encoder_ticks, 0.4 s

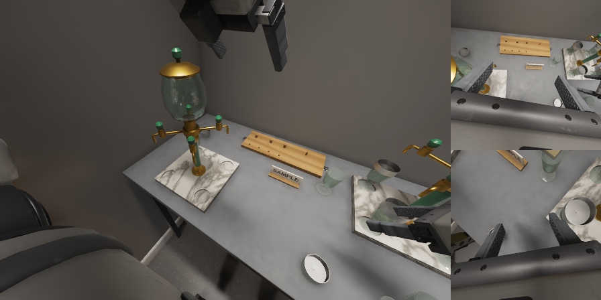R joints 79 81 -82 132 82 -59 7, 385 -225 185, 35 35 -87, 71 -70 0, 78. L joints 145 50 -99 126 100 -75 61, 392 125 456, 68 -20 -71, -29 -96 -1, 110. Torso joints 481. Base. Head 25 43. Camera 115 35 510, 66 31 -68, 42 -91 0
2943,2965,1110,3554,2985,1379,2133,78,3703,2621,923,3478,3180,1199,2747,110,481,0,0,2048,2332,2536

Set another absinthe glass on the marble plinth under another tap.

2944,2962,1110,3552,2984,1377,2134,78,3703,2625,923,3479,3181,1199,2746,110,481,0,0,1992,2331,2536
